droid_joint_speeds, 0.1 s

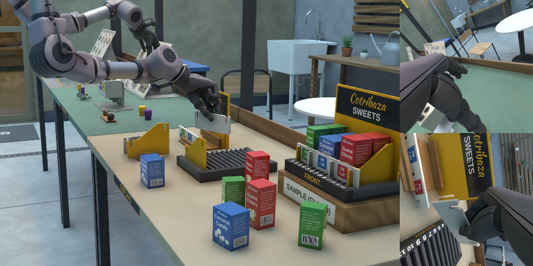R joints -10 18 94 -15 -44 -4, 441 -466 132, 9 -57 -82, 99 15 0, 0, tips 15 40 124, 21 55 125, 5 54 125, -12 43 55, -28 40 51. L joints 32 -13 74 147 64 -139, 687 99 252, 23 -4 -97, -83 -54 -17, 96, tips 15 12 123, 26 -105 124, 5 -106 125, -16 -106 122, -40 -102 103. Torso joints 652. Base. Camera -611 -1487 460, 68 69 -25, 71 -70 1

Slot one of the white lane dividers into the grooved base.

[0.28, 0.20, -0.50, -0.20, -0.11, 0.76, 1.00, 0.000, 0.000, 0.000, 0.000, 0.000, 0.000, 0.000, 0.000, 0.000, 0.000, 0.000, 0.000, 0.000, 0.000, 0.000, -0.01, 0.01, 0.01, 0.01, 0.00, -0.01, 0.00, 0.000, 0.000, 0.000, 0.000, 0.000, 0.000, 0.000, 0.000, 0.000, 0.000, 0.000, 0.000, 0.000, 0.000, 0.000, 0.000, 0.000, 0.000, 0.00]
